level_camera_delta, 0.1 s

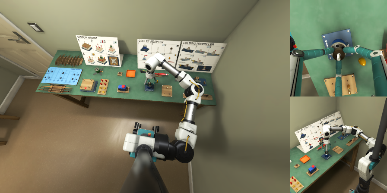R 42 860 470, 0 100 0, 73 0 68, 25, tips 0 -19 199, 16 9 199, -16 9 199. Base. Camera 943, 0 93 36, 100 0 0

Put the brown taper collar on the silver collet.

R500499500500500500501t500499500i501500500m499501500
